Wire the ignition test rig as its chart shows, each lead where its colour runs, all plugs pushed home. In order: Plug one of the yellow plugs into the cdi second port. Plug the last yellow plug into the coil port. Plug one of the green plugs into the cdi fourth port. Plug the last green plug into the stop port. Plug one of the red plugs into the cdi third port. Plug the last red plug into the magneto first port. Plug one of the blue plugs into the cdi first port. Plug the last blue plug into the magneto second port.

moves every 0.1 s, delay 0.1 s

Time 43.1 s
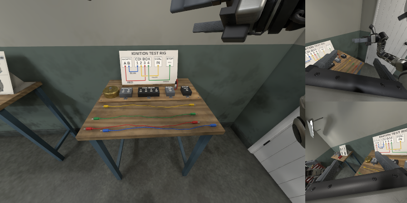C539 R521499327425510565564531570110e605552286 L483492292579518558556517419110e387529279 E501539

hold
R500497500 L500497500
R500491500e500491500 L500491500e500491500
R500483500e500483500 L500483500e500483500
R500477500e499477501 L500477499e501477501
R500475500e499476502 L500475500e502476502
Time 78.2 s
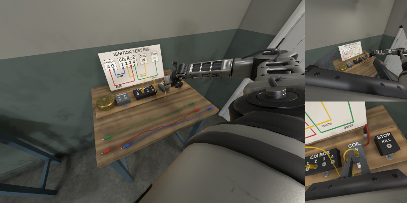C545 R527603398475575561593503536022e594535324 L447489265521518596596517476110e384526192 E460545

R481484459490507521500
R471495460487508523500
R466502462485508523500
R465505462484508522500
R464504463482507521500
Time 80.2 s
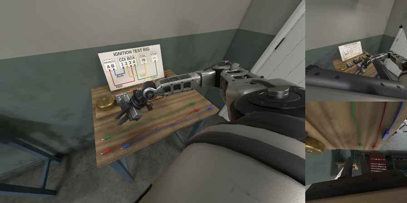C545 R459603319432569477548519414022e568551336 L447489265521518596596517476110e384526192 E460545

R476518486491502496500
R485514492497501499500
R492508495
R496503498
R498501500
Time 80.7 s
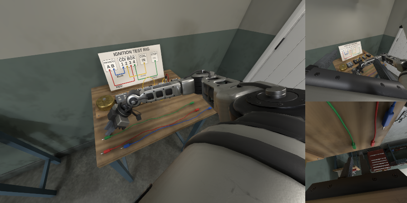C545 R448611311436569467545499410022e554559337 L447489265521518596596517476110e384526192 E460545

R499501500
hold
hold
hold
R499505499
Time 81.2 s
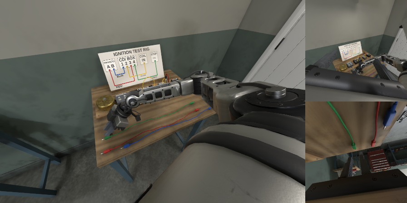C545 R447612311436569467545499410022e553560337 L447489265521518596596517476110e384526192 E460545

R497511499
R497516498
R498518499e494505498
R499516499
R499513500
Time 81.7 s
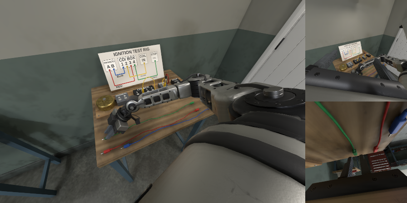C545 R446619311436569467545499410022e551562336 L447489265521518596596517476110e384526192 E460545

R500510500
R500506500
R500503500
hold
hold
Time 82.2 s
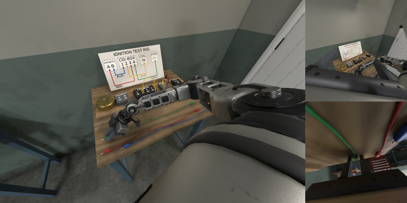C545 R446623311436569467545499410022e550564335 L447489265521518596596517476110e384526192 E460545

R500500500500500500478
hold
hold
hold
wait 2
R503486502501499500500
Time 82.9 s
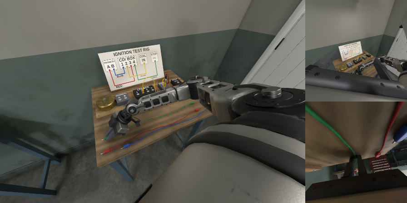C545 R446623310436569467545499410011e550564335 L447489265521518596596517476110e384526192 E460545

R507472504504499501500
R510462505513497506500
R512456507521494510500
R517459515526492509500
R521467524528492507500
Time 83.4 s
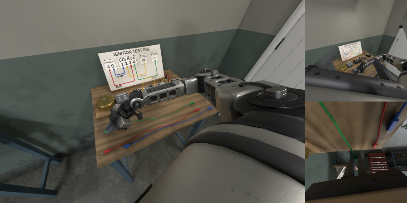C545 R450607313431569477548520415011e558557337 L447489265521518596596517476110e384526192 E460545

R524478532528493506500
R527489537528493504500e532480494
R528495539528493501500e529481493
R528497540529493498500e526485491
R528497540529494495500e523487491
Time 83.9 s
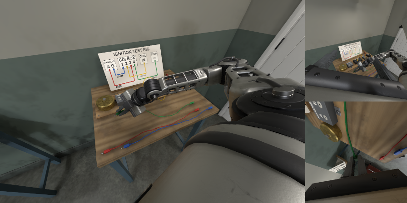C545 R464596331427568505555564446011e575545335 L447489265521518596596517476110e384526192 E460545

R528497540528494493500
R528498541527493491500
R528497542526493489500
R529497541525494486500
R529497541524494484500
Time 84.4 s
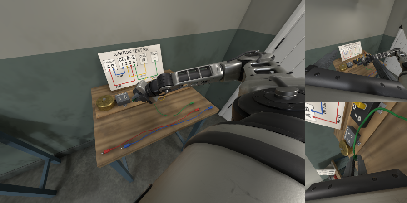C545 R480595353434568532570571492011e586539330 L447489265521518596596517476110e384526192 E460545

R529496542523493483500
R529496542521492481500
R529497542519493479500
R528498542518493477500
R525506541516492476500e493498506
